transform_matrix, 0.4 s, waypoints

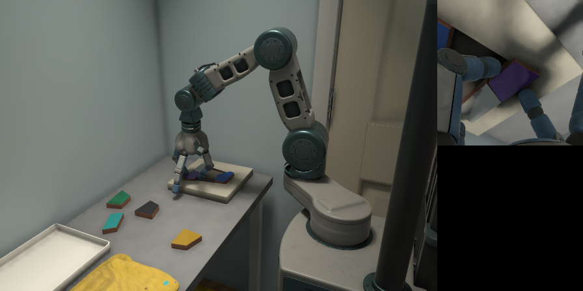R 537 -109 41, 7 -10 -99, 100 0 7, 36, tips 0 -28 157, 104 0 152, 0 28 157, -104 0 152. Camera -19 801 579, 42 -82 -38, -89 -45 -2
matrix: 0.008 0.998 0.070 0.537 0.995 -0.001 -0.095 -0.109 -0.095 0.070 -0.993 0.041; gripper: 0.036; thumb: 0.000 -0.028 0.157; index: 0.104 0.000 0.152; middle: 0.000 0.028 0.157; ring: -0.104 0.000 0.152

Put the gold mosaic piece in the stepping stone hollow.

matrix: 0.008 0.998 0.069 0.536 0.995 -0.001 -0.096 -0.108 -0.095 0.070 -0.993 0.054; gripper: 0.044; thumb: 0.000 -0.035 0.158; index: 0.122 0.000 0.140; middle: 0.000 0.035 0.157; ring: -0.122 0.000 0.140
